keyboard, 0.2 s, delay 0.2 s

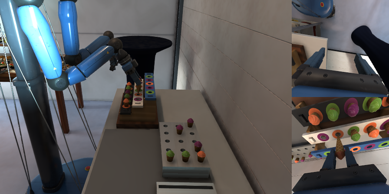R -33 424 1069, 52 85 0, 1 0 100, 31. L -227 490 1535, 15 99 0, 2 -1 100, 94. Base. Camera 638, 1 44 90, 100 -1 0

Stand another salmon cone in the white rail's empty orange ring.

R> f19 x1
